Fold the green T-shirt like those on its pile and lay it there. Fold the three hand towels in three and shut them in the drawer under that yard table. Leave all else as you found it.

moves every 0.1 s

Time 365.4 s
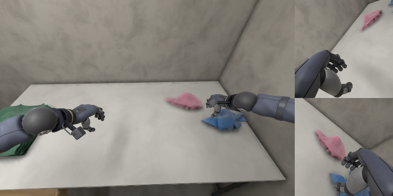C545 R585630359500600505497495600046t515517624i521577625m504577625r487578622l472581609e631551273 L447616327506599512459513410039t515480624i521426625m504426625r487425622l472422609e367572254 E500545

R527513523
R527514522
R525513521500499500500
R522511518e496506509
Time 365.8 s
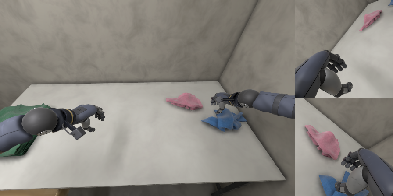C545 R596636369500600505496495600046t515517624i521577625m504577625r487578622l472581609e629552278 L447616327505599512459513410039t515480624i521426625m504426625r487425622l472422609e367572254 E500545

R517509514
R512506510
R506503505
hold
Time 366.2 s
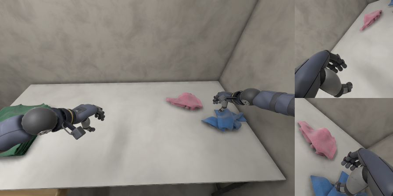C545 R602639374500600505496495600046t515517624i521577625m504577625r487578622l472581609e627554280 L447615327505599512459513410039t515480624i521426625m504426625r487425622l472422609e367572254 E500545

hold
hold
R505500502500502500500t501502500i500499500r500497500l500496500
R509500506500505500500t501510499i500495500m500498500
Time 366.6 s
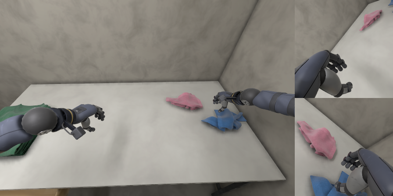C545 R603639374500600505497495600045t515517624i521577625m504577625r487577622l472580609e627554281 L447615327506599512459513410039t515480624i521426625m504426625r487425622l472422609e367572254 E500545

R513501509500507500500t501503500i500498500m500499500
R517502511499509500500t501510498i500494499m500496499
R519503512499512500500t499497501i500501500m500498500
R519505513500513500500i500501500
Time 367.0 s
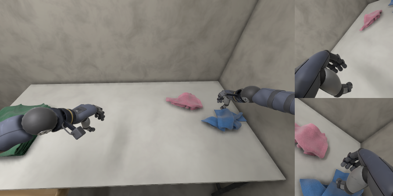C545 R610640379500600504512496599033t516525623i521572625m504574625r487575622l472577609e625555284 L447615327505599512459513410039t515480624i521426625m504426625r487425622l472422609e367572254 E500545

R519507512500513500500t499494501
R517508510499513500500
R516509509500513500500
R514513508500512499500
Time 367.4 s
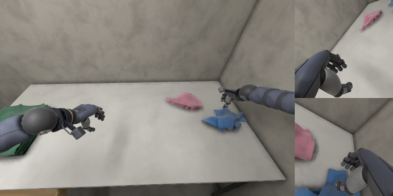C545 R617644383500600504531497595040t515519624i521575625m504574625r487575622l472577609e621559288 L447615327505599512459513410039t515480624i521426625m504426625r487425622l472422609e367572254 E500545

R513519507500510499500
R510524505500509500500e487514513
R506527503500507500500e486513513
R503527502500505500500e487516510
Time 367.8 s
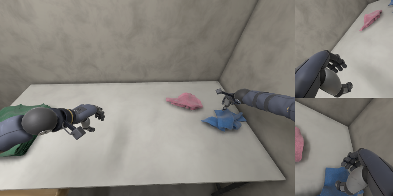C545 R622654386501600503544497590040t515519624i521575625m504574625r487575622l472577609e615564294 L447615327505599512459513410039t515480624i521426625m504426625r487425622l472422609e367572254 E500545

R502525501500503500500e489517506
R501522500e490515506
R500517500
R500512499
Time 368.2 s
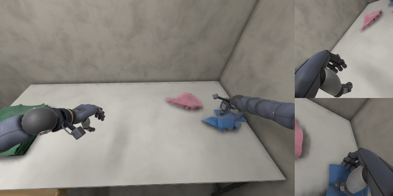C545 R622664386501600503546497589040t515519624i521575625m504574625r487575622l472577609e611571296 L447615327505599512459513410039t515480624i521426625m504426625r487425622l472422609e367572254 E500545

R500506499
R500502500
hold
hold
R500501500
